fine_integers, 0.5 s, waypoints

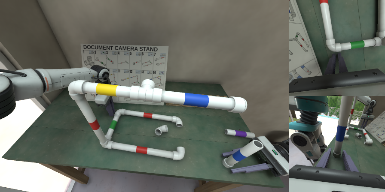R 234 -381 20, 8 93 -35, 100 -8 0, 48. L 581 98 17, 0 0 -100, -94 34 0, 12. Base. Head -10 44. Camera 151 -14 536, 71 -12 -69, -17 -98 0
23393,-38090,2009,-15411,-14148,-10664,4760,58111,9802,1701,18025,-25686,-49,1185,0,0,0,-1743,7667

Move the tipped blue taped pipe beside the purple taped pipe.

23379,-38086,2208,-15425,-14148,-10660,2326,58116,9809,1705,18027,-25685,-48,1185,8,1,0,-1740,7663
